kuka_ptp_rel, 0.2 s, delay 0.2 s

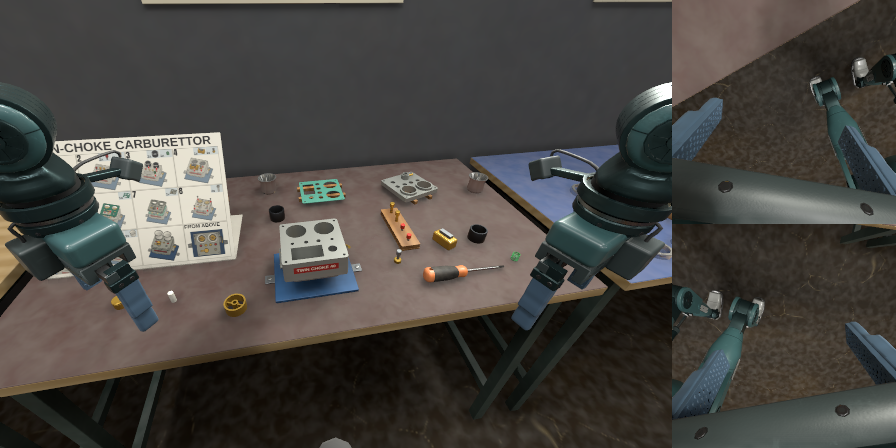R joints 114 68 -100 124 104 -94 26, 360 -268 225, 1 1 -100, 51 -86 -1, 110. L joints 112 67 -98 124 104 -95 26, 359 269 225, 0 0 -100, -51 -86 0, 110. Torso joints 377. Base. Head 0 37. Camera 116 0 519, 80 0 -60, 0 -100 0

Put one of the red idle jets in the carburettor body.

R: PTP_REL {A1 0.12, A2 0.16, A3 0.07, A4 0.17, A5 0.07, A6 -0.10, A7 0.03}
L: PTP_REL {A1 0.08, A2 0.11, A3 0.05, A4 0.19, A5 0.04, A6 -0.04, A7 0.10}
SET_base({forward 25.9, left -13.7, turn_left 1.18})
